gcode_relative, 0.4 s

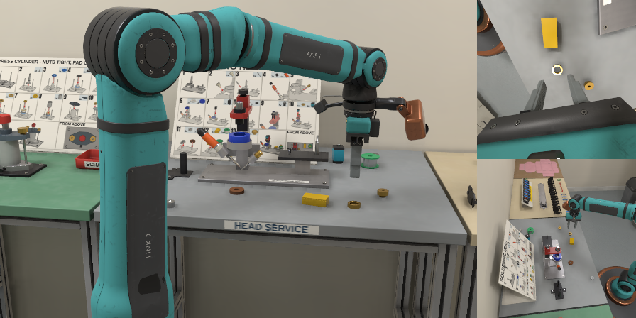R 596 -175 90, -1 0 -100, 94 34 0, 43. Camera -568 -568 468, 82 49 -28, 51 -86 0

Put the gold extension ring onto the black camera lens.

G91 G1 X-0.3 Y-1.0 Z-5.1
